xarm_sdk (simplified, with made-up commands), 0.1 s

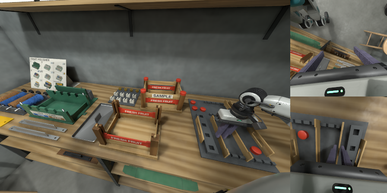R 288 -512 46, 0 0 -100, 55 84 -1, 19. L 381 381 297, 0 0 -100, 0 100 0, 128. Base. Camera 152 -29 526, 75 -27 -60, -34 -94 0
right.set_servo_cartesian([288.2, -511.5, 46.2, -179.6, -0.1, 146.7])
right.set_gripper_position(125)
left.set_servo_cartesian([381.2, 380.6, 297.4, 180.0, 0.0, 180.0])
left.set_gripper_position(850)
base.move(0.0, 0.0, 0.0)

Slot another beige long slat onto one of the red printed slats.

right.set_servo_cartesian([288.2, -511.5, 45.8, -179.7, 0.0, 146.7])
right.set_gripper_position(0)
base.move(0.0, -0.1, 0.0)
